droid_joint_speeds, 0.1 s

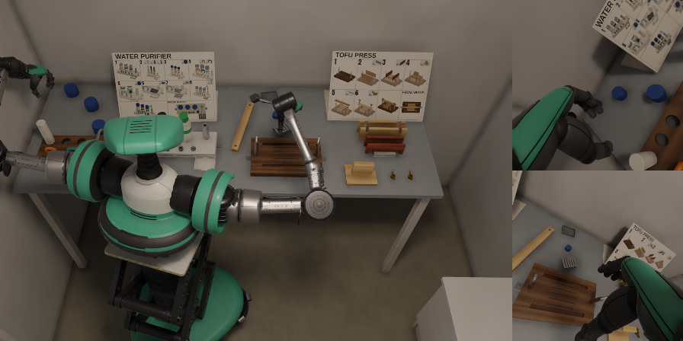R joints 96 81 -56 120 -98 88 -144, 462 -317 306, 0 0 -100, 100 1 0, 96, tips 15 -12 123, 21 106 124, 4 106 125, -13 107 122, -28 104 102. L joints 71 113 -50 92 110 -70 -27, 376 603 275, -3 12 -99, -99 15 5, 46, tips 15 -16 124, 23 -77 126, 7 -77 125, -10 -40 66, -21 -39 60. Torso joints 216. Base. Camera -648 -528 1533, 57 16 -80, 28 -96 1

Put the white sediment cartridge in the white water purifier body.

[-0.01, 0.01, -0.01, 0.00, 0.00, -0.01, 0.00, 0.00, 0.000, 0.000, 0.000, 0.000, 0.000, 0.000, 0.000, 0.000, 0.000, 0.000, 0.000, 0.000, 0.000, 0.000, 0.000, 0.39, 0.21, -0.54, 0.02, 0.09, 0.12, 0.08, 0.52, 0.000, 0.000, 0.000, 0.000, 0.000, 0.000, 0.000, 0.000, 0.000, 0.000, 0.000, 0.000, 0.000, 0.000, 0.000, 0.004, 0.000, 0.000, 0.00]
